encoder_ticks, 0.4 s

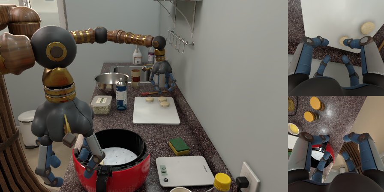R joints 65 100 -83 102 101 -95 -132, 659 -401 1200, 0 0 -100, -99 17 0, 72, tips 0 -45 179, 46 0 179, 0 46 178, -46 0 179. L joints 62 91 -92 83 88 -81 3, 770 515 1064, 14 0 -99, -95 30 -13, 72, tips 0 46 178, 46 0 178, 0 -46 179, -46 0 178. Torso joints 378. Base. Camera 908 -778 1567, -18 90 -40, 98 20 2
2789,3189,1109,3207,3201,971,541,72,0,-45,179,46,0,179,0,46,178,-46,0,179,2758,3078,1006,2988,3048,1128,2084,72,0,46,178,46,0,178,0,-46,179,-46,0,178,378,0,0,2048

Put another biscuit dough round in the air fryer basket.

2790,3188,1108,3208,3201,971,541,72,0,-46,179,45,0,179,0,46,178,-46,0,179,2750,3034,979,2899,3006,1155,1966,72,0,46,178,46,0,178,0,-45,179,-46,0,178,377,0,0,2048
